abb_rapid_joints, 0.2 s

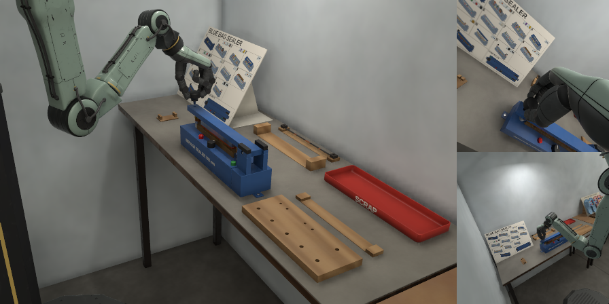R joints -18 -1 129 -14 -93 18, 518 108 170, 2 0 -100, 100 -9 2, 27, tips 19 34 148, 31 80 150, 8 80 149, -14 52 67. Torso joints 686. Base. Camera -225 -1154 671, 51 74 -43, 83 -56 2
MoveAbsJ [-17.8,-0.5,129.2,-13.7,-92.6,17.7], vmax, fine, tool0;
g_MoveTo 26.6;
Set_thumb [19.0,34.2,148.2];
Set_index [30.6,80.2,149.8];
Set_middle [8.1,79.6,149.4];
Set_ring [-13.6,52.1,67.3];
Set_torso [686.1];
Set_base [0.0,0.0,0.0];

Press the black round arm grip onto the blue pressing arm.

MoveAbsJ [-16.7,-1.1,128.7,-12.1,-91.7,17.3], vmax, fine, tool0;
g_MoveTo 11.9;
Set_thumb [22.4,69.4,134.6];
Set_index [27.8,59.8,143.1];
Set_middle [7.5,61.9,142.0];
Set_ring [-13.6,52.2,67.4];
